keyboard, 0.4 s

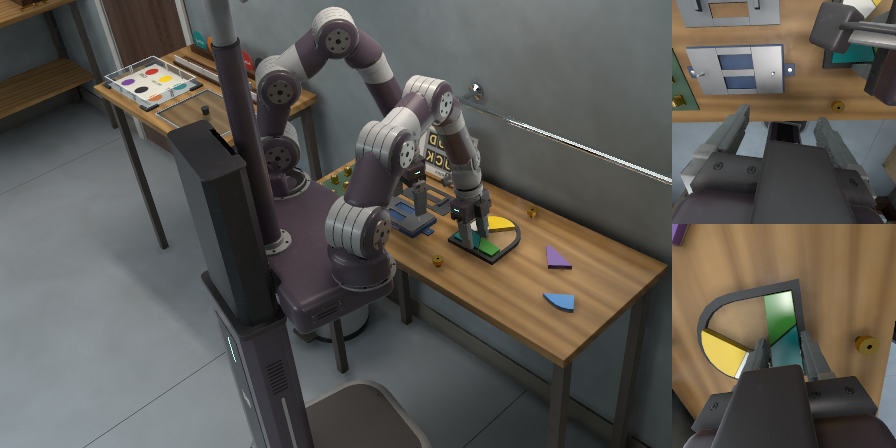R 198 1196 1467, 9 99 -10, -75 0 -66, 47. L 43 1100 1520, 0 100 0, 48 0 -88, 94. Base. Camera 1226, -8 60 80, 99 13 0

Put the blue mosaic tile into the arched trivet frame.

R> d6 r19 s9 q1
